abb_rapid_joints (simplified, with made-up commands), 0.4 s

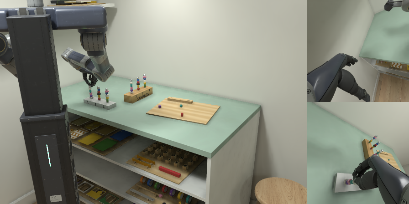R joints 3 50 -49 60 -1 -107 102, 578 -152 120, 0 0 -100, 31 -95 0, 0, tips 18 43 122, 24 52 125, 6 51 123, -10 43 56, -22 42 51. L joints -44 40 52 113 -24 -98 -24, 496 182 246, 0 0 -100, -100 0 0, 96, tips 15 12 123, 21 -106 124, 4 -106 125, -13 -107 122, -28 -104 102. Torso joints 661. Base. Camera -1255 -245 683, 92 -15 -36, -17 -98 -2
T_ROB_R: MoveAbsJ [3.5,49.6,-49.1,60.5,-1.1,-107.3,102.2], v10, fine, tool0;
T_ROB_R: g_MoveTo 0.0;
T_ROB_R: Set_thumb [18.3,43.4,122.0];
T_ROB_R: Set_index [24.0,52.2,125.2];
T_ROB_R: Set_middle [5.6,51.5,123.1];
T_ROB_R: Set_ring [-10.1,42.8,55.7];
T_ROB_R: Set_little [-21.9,41.5,50.6];
T_ROB_L: MoveAbsJ [-43.7,40.5,52.3,112.5,-24.0,-98.1,-24.1], v10, fine, tool0;
T_ROB_L: g_MoveTo 96.0;
T_ROB_L: Set_thumb [15.0,12.0,123.1];
T_ROB_L: Set_index [21.1,-105.7,124.2];
T_ROB_L: Set_middle [4.0,-106.2,125.3];
T_ROB_L: Set_ring [-12.5,-106.9,121.5];
T_ROB_L: Set_little [-28.1,-104.4,102.2];
Set_torso [661.4];
Set_base [0.0,0.0,0.0];

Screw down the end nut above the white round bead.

T_ROB_R: MoveAbsJ [3.5,49.5,-49.2,60.8,-1.1,-107.4,102.0], v10, fine, tool0;
T_ROB_R: g_MoveTo 7.8;
T_ROB_R: Set_thumb [15.0,33.4,123.8];
T_ROB_R: Set_index [24.7,60.1,125.3];
T_ROB_R: Set_middle [5.9,60.9,125.0];
T_ROB_R: Set_ring [-10.1,40.6,62.4];
T_ROB_R: Set_little [-21.4,40.5,55.3];
T_ROB_L: MoveAbsJ [-43.7,40.5,52.3,112.6,-24.0,-98.2,-24.1], v10, fine, tool0;
